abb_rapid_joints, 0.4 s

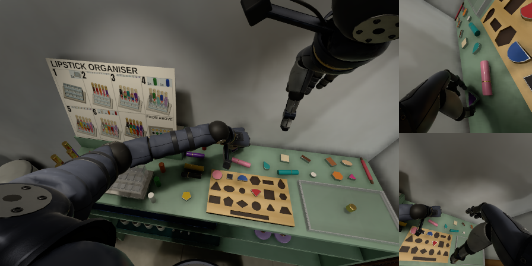R joints 147 19 -114 115 101 -67 90, 441 -13 415, 0 0 -100, 100 0 0, 96, tips 15 -12 123, 21 106 124, 4 106 125, -13 107 122, -28 104 102. L joints 42 28 -60 89 31 -51 -10, 605 86 24, 34 22 -91, -54 84 0, 26, tips 15 -18 125, 15 -75 125, 7 -44 74, -10 -40 66, -22 -39 59. Torso joints 752. Base. Camera 121 32 641, 60 27 -75, 41 -91 0
T_ROB_R: MoveAbsJ [146.9,18.8,-114.1,115.5,100.6,-66.7,90.4], vmax, fine, tool0;
T_ROB_R: g_MoveTo 96.0;
T_ROB_R: Set_thumb [14.9,-12.0,123.1];
T_ROB_R: Set_index [21.1,105.6,124.2];
T_ROB_R: Set_middle [3.9,106.3,125.3];
T_ROB_R: Set_ring [-12.5,106.7,121.6];
T_ROB_R: Set_little [-28.2,104.4,102.2];
T_ROB_L: MoveAbsJ [42.0,27.6,-59.9,88.6,30.9,-51.4,-10.0], vmax, fine, tool0;
T_ROB_L: g_MoveTo 26.5;
T_ROB_L: Set_thumb [15.4,-17.7,124.7];
T_ROB_L: Set_index [15.0,-74.7,125.4];
T_ROB_L: Set_middle [6.6,-43.6,73.8];
T_ROB_L: Set_ring [-9.8,-40.4,65.5];
T_ROB_L: Set_little [-21.5,-39.3,59.2];
Set_torso [752.1];
Set_base [0.0,0.0,0.0];

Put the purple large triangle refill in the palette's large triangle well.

T_ROB_L: MoveAbsJ [41.4,27.1,-60.1,87.4,30.5,-50.6,-10.0], vmax, fine, tool0;
T_ROB_L: g_MoveTo 15.4;
T_ROB_L: Set_thumb [15.4,-25.5,124.7];
T_ROB_L: Set_index [15.1,-66.9,125.4];
T_ROB_L: Set_middle [6.6,-43.7,73.7];
T_ROB_L: Set_ring [-9.9,-40.5,65.2];
T_ROB_L: Set_little [-20.9,-39.4,58.8];
